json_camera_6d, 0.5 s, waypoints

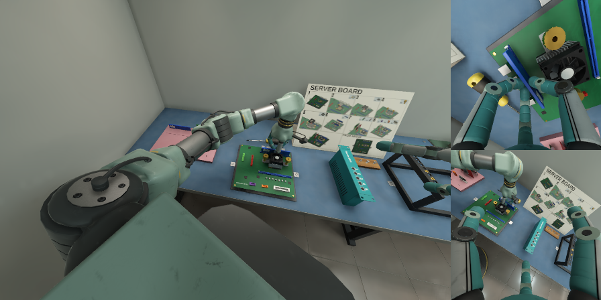R 367 0 272, -6 -20 98, 99 8 7, 142, tips 0 -82 147, 71 41 147, -71 41 147. L 238 -4 707, 1 67 75, -21 73 -65, 7, tips 0 14 145, 7 -7 145, -8 -7 145. Base. Head 38 48. Camera 576, 0 -66 -75
{"right": {"position": [0.367, 0.000, 0.272], "rotation": [0.090, -0.977, -0.193, 0.994, 0.077, 0.073], "gripper": 0.142, "thumb": [0.000, -0.082, 0.147], "index": [0.071, 0.041, 0.147], "middle": [-0.071, 0.041, 0.147]}, "left": {"position": [0.238, -0.004, 0.707], "rotation": [0.977, 0.153, -0.151, -0.214, 0.730, -0.649], "gripper": 0.007, "thumb": [0.000, 0.014, 0.145], "index": [0.007, -0.007, 0.145], "middle": [-0.008, -0.007, 0.145]}, "base": [0.000, 0.000, 0.000], "head": [0.659, 0.841]}

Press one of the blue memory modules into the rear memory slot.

{"right": {"position": [0.367, 0.000, 0.272], "rotation": [0.090, -0.977, -0.194, 0.994, 0.077, 0.073], "gripper": 0.142, "thumb": [0.000, -0.082, 0.147], "index": [0.071, 0.041, 0.147], "middle": [-0.071, 0.041, 0.147]}, "left": {"position": [0.238, -0.013, 0.695], "rotation": [0.977, 0.153, -0.151, -0.215, 0.730, -0.649], "gripper": 0.013, "thumb": [0.000, 0.018, 0.145], "index": [0.009, -0.008, 0.145], "middle": [-0.010, -0.007, 0.145]}, "base": [0.000, 0.000, 0.000], "head": [0.659, 0.840]}
